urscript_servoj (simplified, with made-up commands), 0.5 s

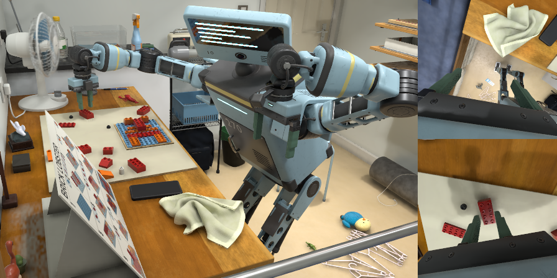R joints 129 67 -90 77 -88 101 -93, 525 -526 59, 0 0 -100, -98 -21 0, 33. L joints 37 121 22 116 131 -100 34, 333 384 227, 0 0 -100, 0 -100 0, 110. Torso joints 379. Base. Camera 973 1022 645, -52 -74 -42, -83 55 5
right: servoj([2.2602, 1.1719, -1.5627, 1.3389, -1.5431, 1.7606, -1.6151])
right: rq_move(180)
left: servoj([0.6440, 2.1093, 0.3782, 2.0263, 2.2918, -1.7440, 0.5899])
left: rq_move(0)
set_torso([0.379])
set_base([0.000, 0.000, 0.0000])

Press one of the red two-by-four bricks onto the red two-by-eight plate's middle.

right: servoj([2.2292, 1.1778, -1.5668, 1.3492, -1.5466, 1.7259, -1.6112])
set_base([0.000, 0.000, 0.0001])
